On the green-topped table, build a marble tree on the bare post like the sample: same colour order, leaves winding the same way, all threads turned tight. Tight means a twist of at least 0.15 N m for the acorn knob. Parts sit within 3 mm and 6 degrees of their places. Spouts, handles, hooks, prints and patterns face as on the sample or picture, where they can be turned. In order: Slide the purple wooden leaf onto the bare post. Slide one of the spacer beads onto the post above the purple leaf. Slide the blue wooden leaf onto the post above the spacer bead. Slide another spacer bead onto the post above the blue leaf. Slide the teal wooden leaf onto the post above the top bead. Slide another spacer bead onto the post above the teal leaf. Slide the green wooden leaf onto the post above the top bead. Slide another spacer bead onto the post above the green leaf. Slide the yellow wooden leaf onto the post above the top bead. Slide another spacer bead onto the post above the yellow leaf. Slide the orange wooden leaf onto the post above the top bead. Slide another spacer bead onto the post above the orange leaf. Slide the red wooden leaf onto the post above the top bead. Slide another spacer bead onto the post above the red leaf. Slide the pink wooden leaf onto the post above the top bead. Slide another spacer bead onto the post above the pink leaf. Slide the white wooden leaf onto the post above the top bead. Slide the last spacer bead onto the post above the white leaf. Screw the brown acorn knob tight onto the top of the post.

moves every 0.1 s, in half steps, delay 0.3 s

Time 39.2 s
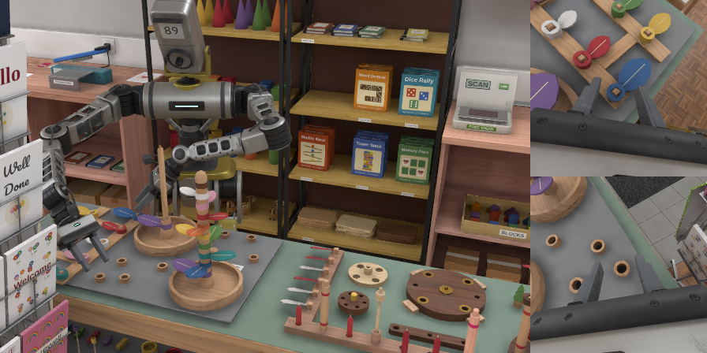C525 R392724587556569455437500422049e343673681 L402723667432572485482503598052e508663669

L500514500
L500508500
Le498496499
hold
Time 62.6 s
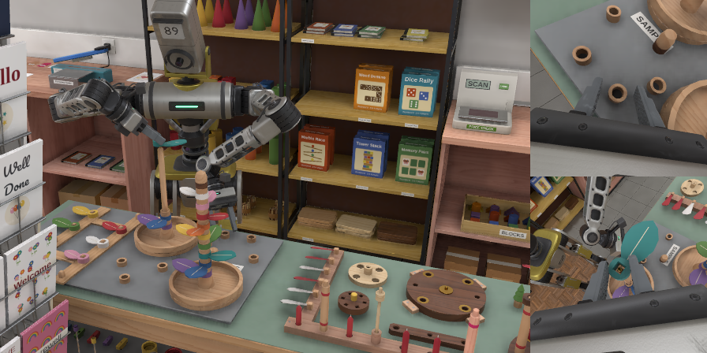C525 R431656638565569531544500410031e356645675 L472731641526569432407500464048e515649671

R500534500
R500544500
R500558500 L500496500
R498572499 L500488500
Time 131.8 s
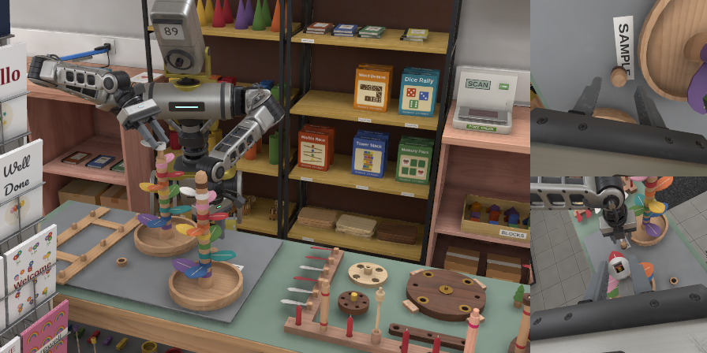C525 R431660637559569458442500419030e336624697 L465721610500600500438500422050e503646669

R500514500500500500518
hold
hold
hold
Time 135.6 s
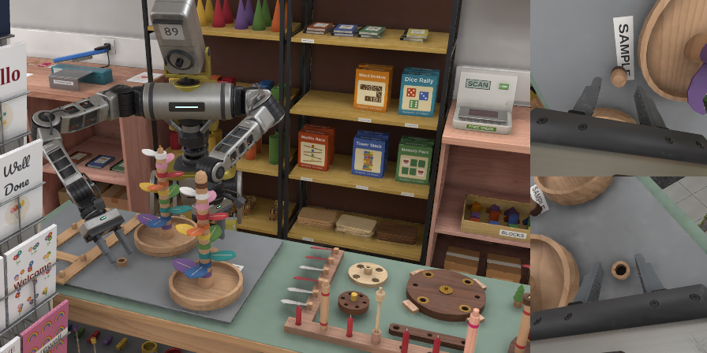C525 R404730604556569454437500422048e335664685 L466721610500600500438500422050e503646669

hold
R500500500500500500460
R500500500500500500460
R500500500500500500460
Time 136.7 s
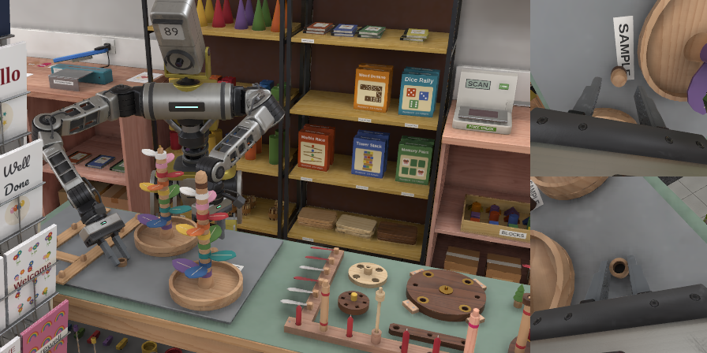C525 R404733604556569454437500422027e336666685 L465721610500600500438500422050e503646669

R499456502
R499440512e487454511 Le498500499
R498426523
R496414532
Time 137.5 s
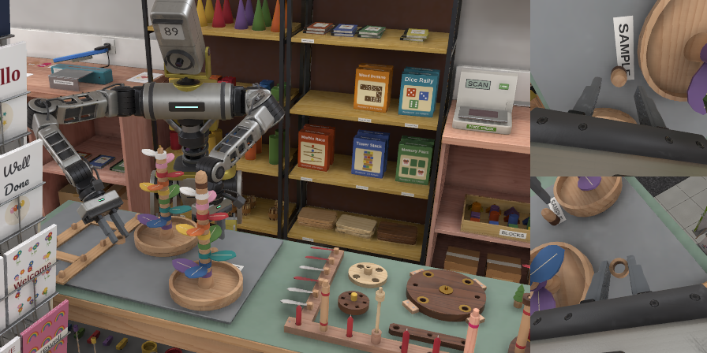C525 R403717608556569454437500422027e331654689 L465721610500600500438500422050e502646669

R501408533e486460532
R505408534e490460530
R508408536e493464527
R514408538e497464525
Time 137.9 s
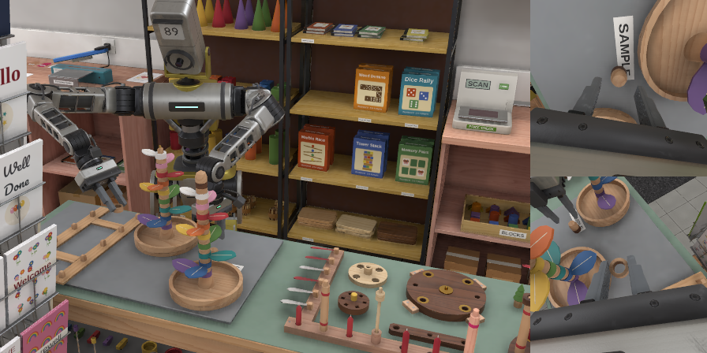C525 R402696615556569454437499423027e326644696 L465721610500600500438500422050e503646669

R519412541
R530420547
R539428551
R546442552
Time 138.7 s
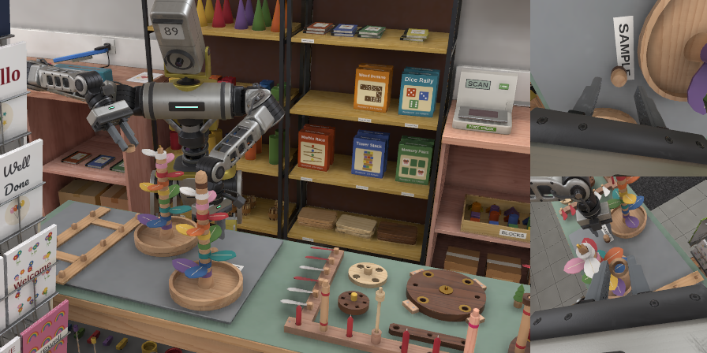C525 R412658635556569454437499422027e326629706 L465721610500600500438500422050e502646669

hold
hold
hold
R528506493 L500522500
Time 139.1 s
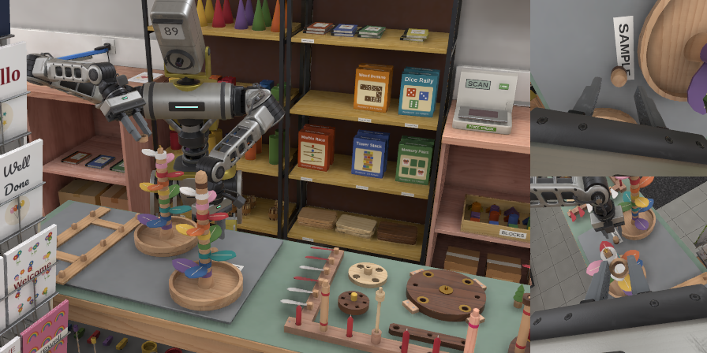C525 R419655640556569454437500422027e329625706 L466721610500600500438500422050e502646669

R552510486501498498500e540476472 L498544499500502500500
R558510485e543476472 L500552500e502538494
R544508488500500500500 L500544500
R524512495 L499530502
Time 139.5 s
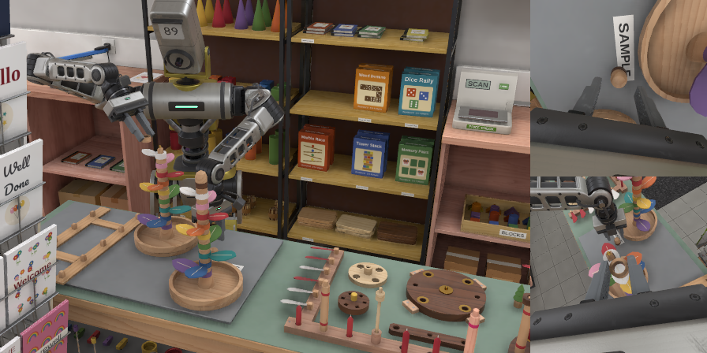C525 R423656639556569455437500422027e330624704 L465724610500600500437500422050e502647669

R508518499 L497518500500500500460
R500522500 L500508500500500500460
R500524500 L500504500500500500468
R500520500
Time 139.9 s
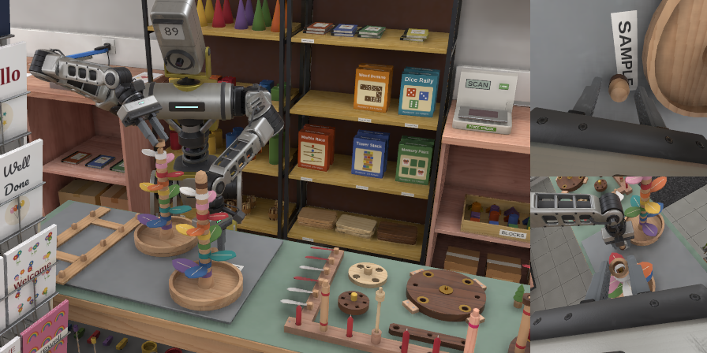C525 R430658637556569455437500422027e338620700 L465732610500600500437500422047e502654668

R500514500500500500517 L500502500
L500496500
L500488500
R500496500 L500472500
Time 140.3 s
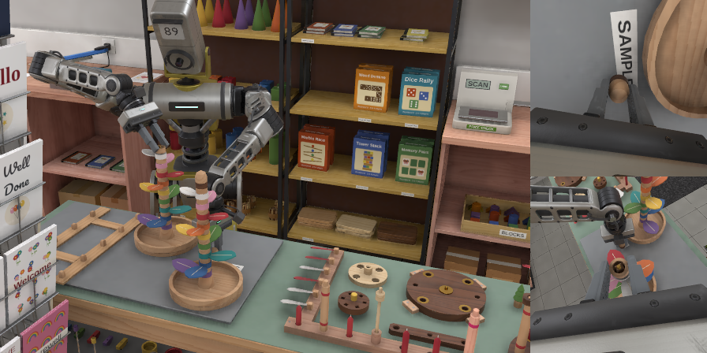C525 R430662637556569455438500422027e338621699 L465732610500600500437500422028e502654668

R497490500 L500454503500498500500
R492478507 L499436512500492500500
R483472513500500500526 L496422522500484500500
R458486524500496500500 L494414538502480501500
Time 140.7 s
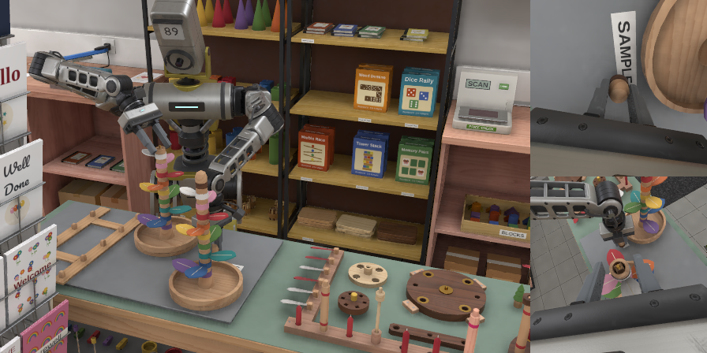C525 R430663637556569455438500422044e338621699 L465728610500600500437500422028e502653668

R435512531500492500500 L490412550502482501500
R424540536500488500500 L486414559500484500500
R427560535500486500500 L481416563500486500500
R439576529500486500500e446562542 L480418565503486500500
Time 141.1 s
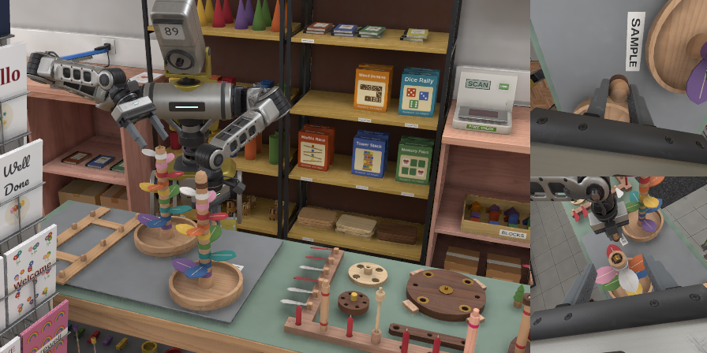C525 R424659640557569456439500421070e333623702 L464712616500600500446500416028e507642671

R452588524502488501500 L478420563503486500500
R467596518502488501500 L474422563500486500500
R479602512500488500500 L469422562500486500500
R489604504500488500500 L463420560502484501500e486448532
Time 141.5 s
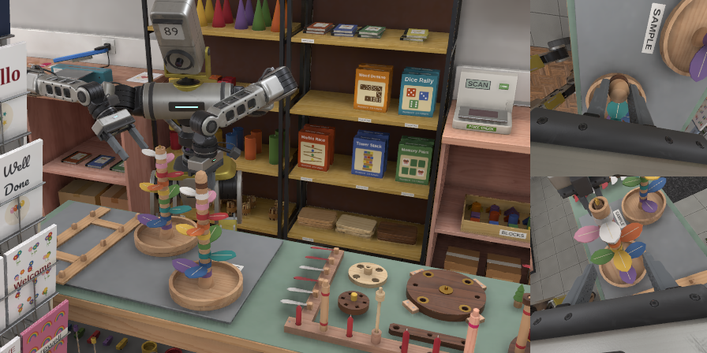C525 R410673647561569462447500415070e319636712 L460693630500600500456500410028e512628678

R497606498500488500500 L457422555502484501500
R503604492500490500500 L450424550502482501500
R507604488500490500500e517522460 L444428546501482498500
R510594483500488500500 L432430535501480498500
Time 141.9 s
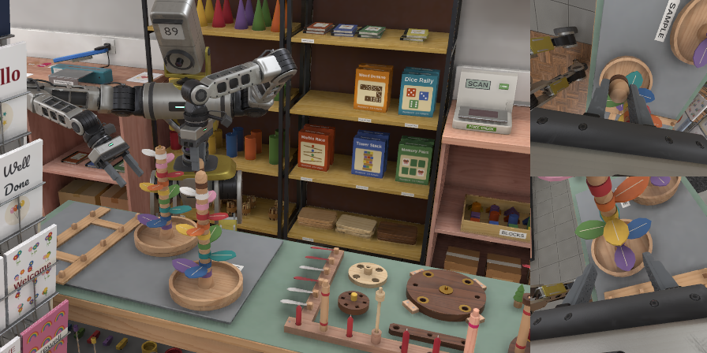C525 R406692650564569467454500411070e315647714 L454678642500600499465499406028e512617685

R510582483500488500500 L424438519500482500500
R511558486500490500500 L425452494502486501500
R508536489500490500500 L432468475502492501500
R505516494 L453486466
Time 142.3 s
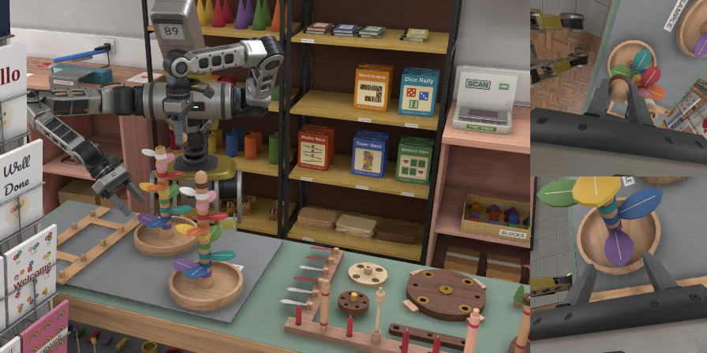C525 R408716647567569473463501407070e318652706 L440661652500600500480500402028e503608690

L474496468497502500500
L491498481497502500500
hold
R500500500 L501500498
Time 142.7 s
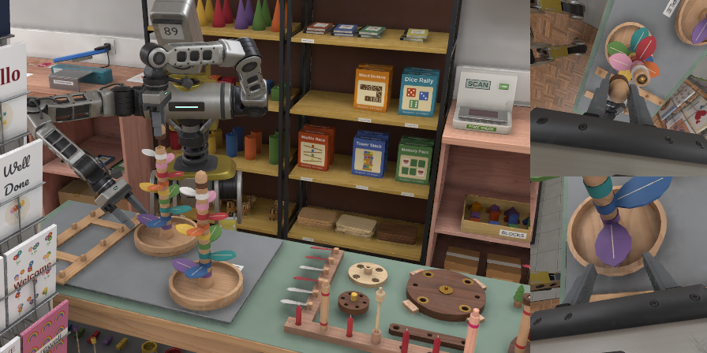C525 R409723645569569477468501405070e320658701 L428655647500600501485501401028e487610688

hold
R500502500 L501500496
R507508498499500502500 L504504481
R514514495 L507506468
R515514493 L508508466
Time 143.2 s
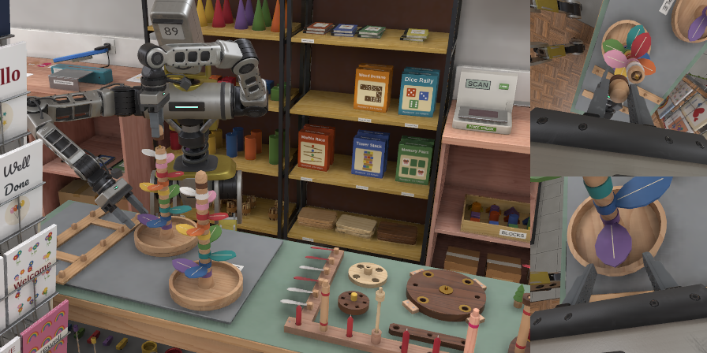C525 R409723645569569477468501405070e320658701 L427655645500600500484500401028e484611688

R510512497 L507506470
R503510500 L505506484498500499500
R499510502 L502508494
R499510502 L500508500
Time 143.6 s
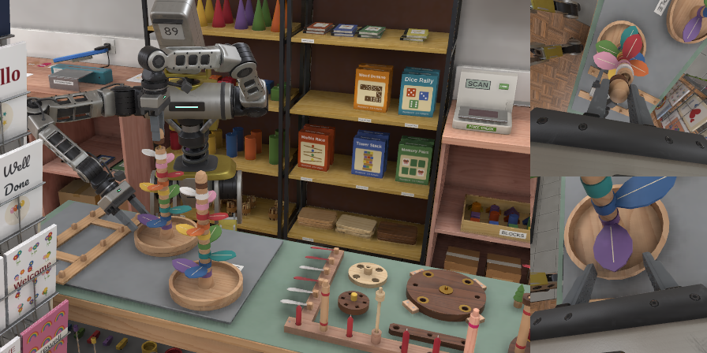C525 R411725644568569477468500405070e322658699 L428656640500600500484500401028e483613686

R497514500 L500508500
L498512499
R496514502 L500510497500506500500
R498514503500500503500 L500506497500544500500
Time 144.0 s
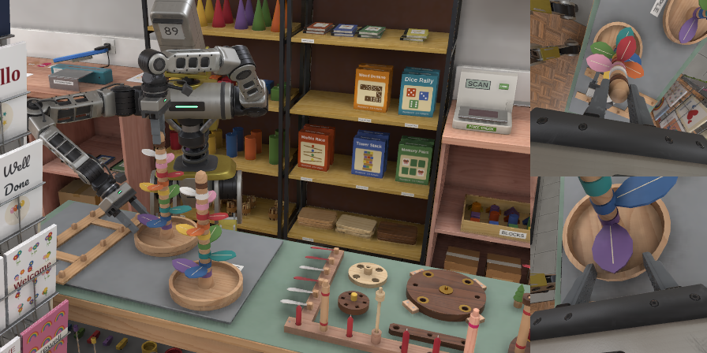C525 R412726644569569476468500405070e323659698 L429657638500600499484499401028e482615685

L498508499500586500500
L498508499500606500500
L498508499501610498500
L500508497501612498500
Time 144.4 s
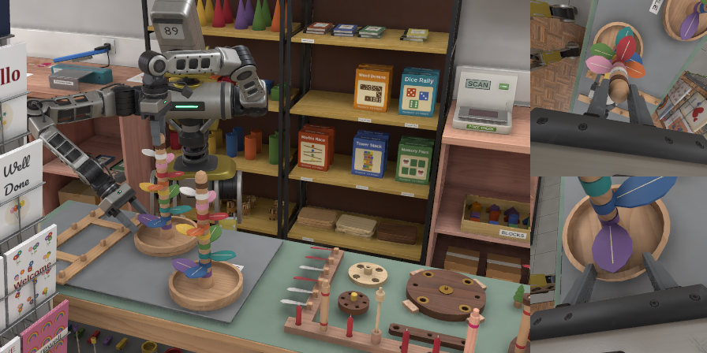C525 R412726644569568476468500405070e322659698 L429658638500600500472500404028e483615684

L500508497500612500500
L500508497500612500500
L500508497500610500500e506510492
L500508497500610500500e505508494
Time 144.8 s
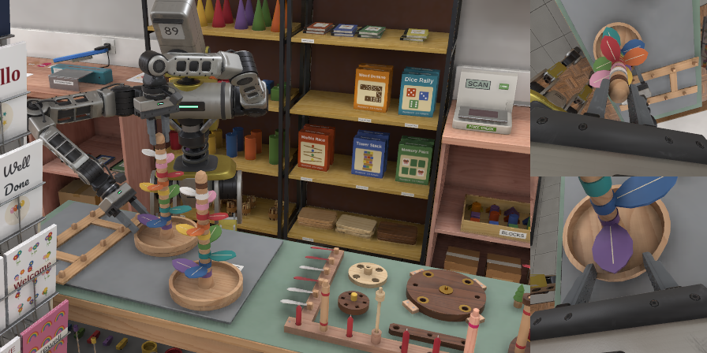C525 R412726644569568476467500405070e322659698 L429658638500600500412500452028e484618682

L500508497501612498500
L500508497501612498500
L500508497500610500500
L500508497500610500500
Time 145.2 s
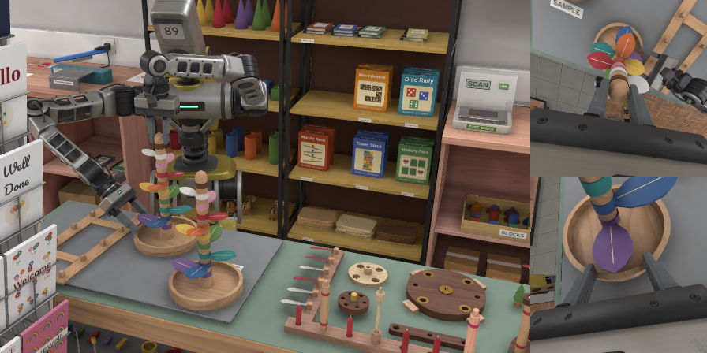C525 R412726644569568476467500405070e322659698 L429658638499600499405500531028e486620680

L500508497501612498500
L500506497501612498500
L500506497501612498500
L500506497500610500500
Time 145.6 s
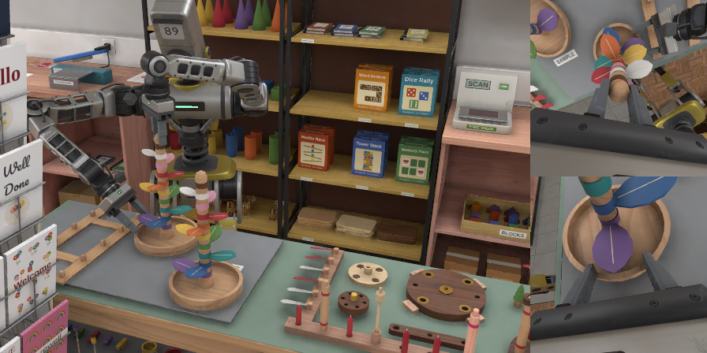C525 R412726644569568476467500405070e322659698 L429658638499600499457500590027e486623678

L500506497500610500500
L500506497498612499500
L500506497498612499500
L500506497500610500500e499494502
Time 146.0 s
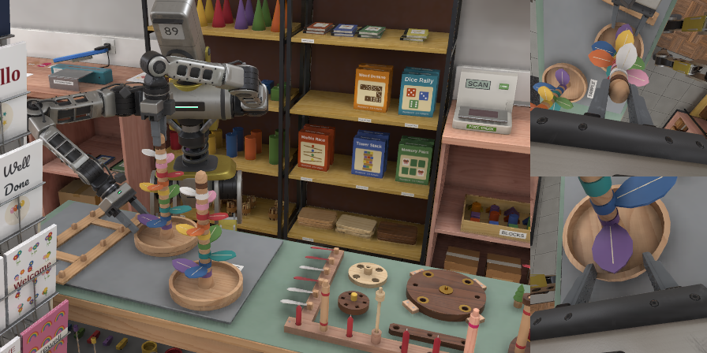C525 R412726644569568476467500405070e322659698 L429658638499600500536500593027e486626676

L500506497500610500500
L500506497498612499500
L500506497498608499500
L498506499501588498500
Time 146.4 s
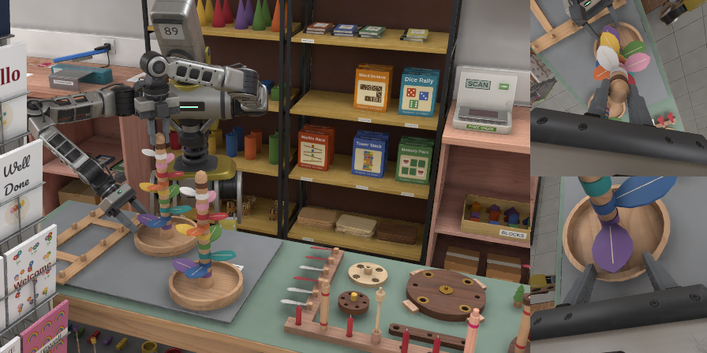C525 R412726644569568476467500405070e322659698 L429658638499600500592500538027e485627676

L500506497501564498500
L500506497500536500500
hold
hold
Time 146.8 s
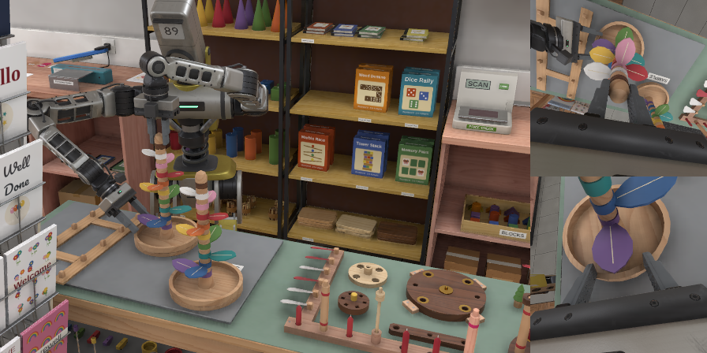C525 R412726644569568476467500405070e322659698 L429658638500600500594500466027e485628675

L500506497501502498510
L500506497501502498509
L500506497500500500500
hold
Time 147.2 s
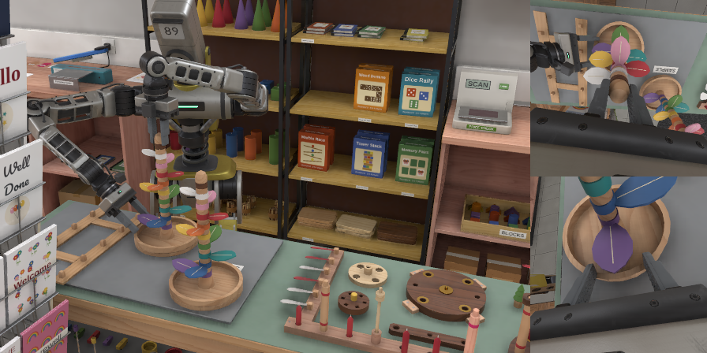C525 R412726644569568476467500405070e322659698 L429658638500600500587500452027e485628675

hold
R496514502
L500500500500492500500
L498502499500454500500
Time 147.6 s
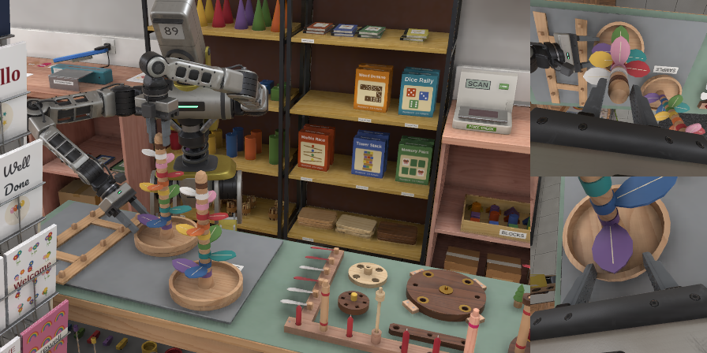C525 R412726644569568476467500405070e322659698 L429659638500600500587500451036e485629675

L498502499500412500500
L498500499500390500500e500484507
L500500500500386500500
L501500498500386500500
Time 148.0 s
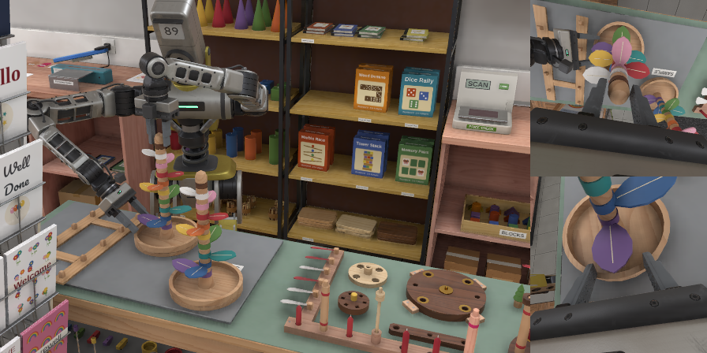C525 R411726644569568476467500405070e322659698 L429659638500600500590500457036e485629675

L501500498502386501500
L498500499502386501500
L498502499500386500500
L498502499500386500500
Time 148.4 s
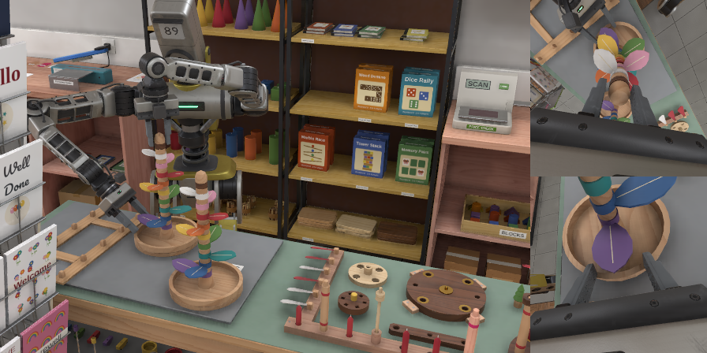C525 R411726644569568476467500405070e322659698 L429659638500600500590500544036e485626677

L500500497500386500500e500484510
L501500498500386500500
L500500500500386500500
L500500500500386500500
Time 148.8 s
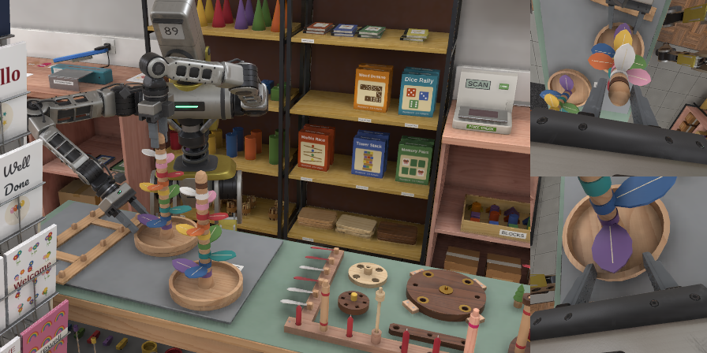C525 R411726644569568476467500405070e322659698 L429659638500600500537500593036e486624677

L498502499500386500500
L500502497500386500500
L500500497500386500500e495484514
L500500497500386500500
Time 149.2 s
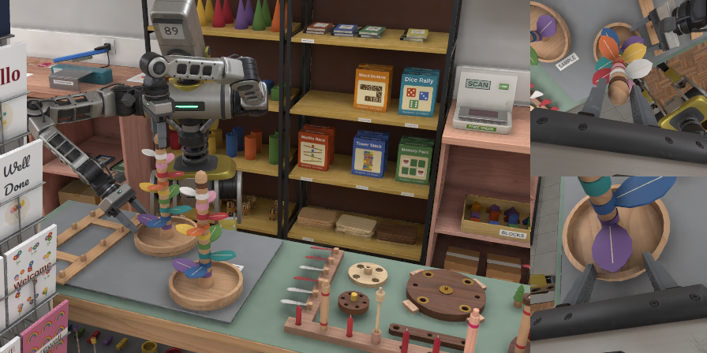C525 R411726644569568476467500405070e322659698 L429659638500600500455500589036e485621679

L500500500500386500500
L500502500500388500500
L498500499500392500500
L498500499500410500500
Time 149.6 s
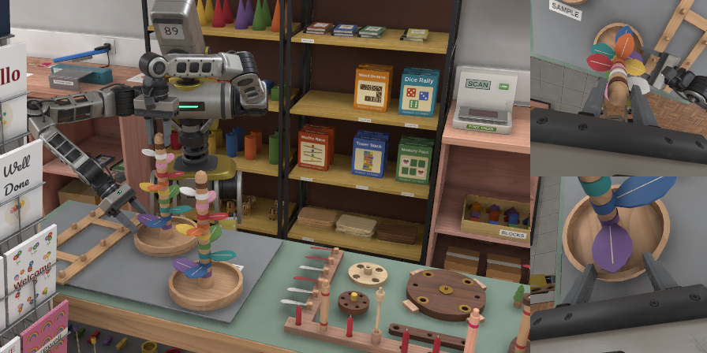C525 R412726644569568476467500405070e322659698 L429659638500600500401500515036e484618682

L500500497500434500496
L501502498500464500500
L501502498500488500496
hold
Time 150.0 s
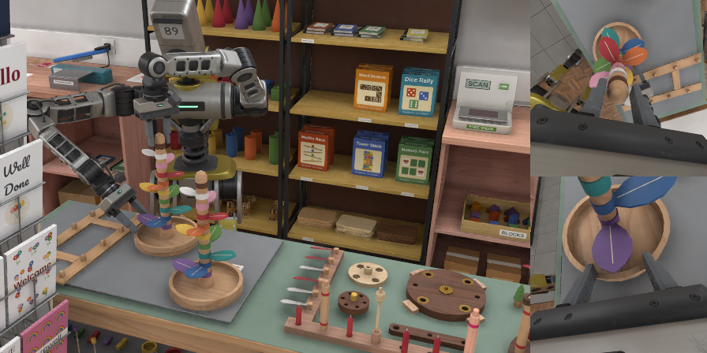C525 R411726644569568476467500405070e322659698 L429659638500600500419500442036e483616684

L500500497500500500496
hold
L500500497500508500496
L500502497500550500500e501502498
L500502497500594500500
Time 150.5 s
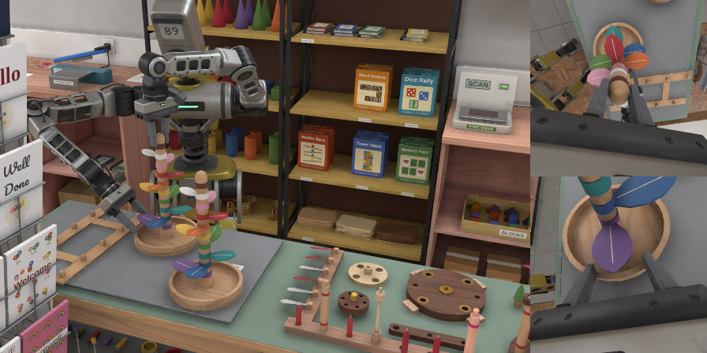C525 R411726644569568476467500405070e322659698 L429659638501600500429500430029e483615684

L500502497500614500500
L500502497500618500500
L500502497500618500500
L500502497500620500500
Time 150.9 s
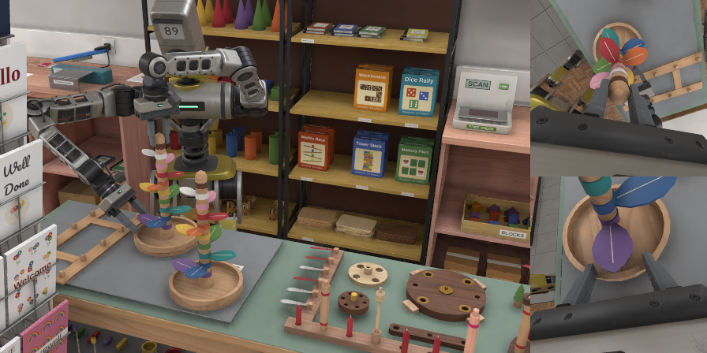C525 R411726644569568476467500405070e322659698 L429659638500600500414500449029e483616683

L497502498500620500500
L497502498500618500500
L497502498500618500500e500510493
L498502499500620500500
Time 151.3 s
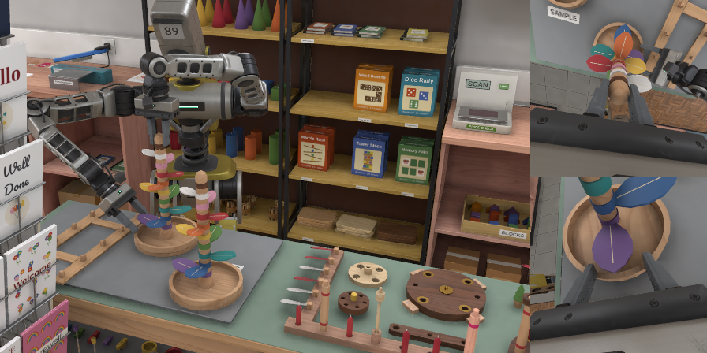C525 R411726644569568476467500405070e322659698 L429659638500600500410500543029e485619681

L498502499500620500500
L498502499500620500500
L497502498500618500500
L498502499500618500500
